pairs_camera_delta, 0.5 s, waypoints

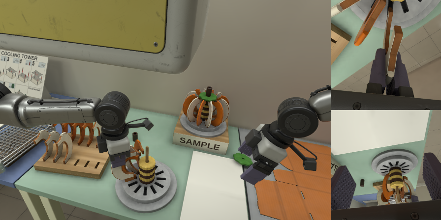R 223 143 526, -38 74 55, -26 49 -83, 94. L -138 147 565, -6 85 52, 41 49 -77, 6. Base. Camera 577, 6 -85 -52

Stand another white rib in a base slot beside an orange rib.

R: position x=+0 y=+0 z=+0 rotation rx=+0.1 ry=+0.0 rz=+0.1 | L: position x=+10 y=+11 z=+8 rotation rx=+0.2 ry=-4.1 rz=-3.1 grip=-6 | base forward=+0 left=+0 turn_left=+0.0
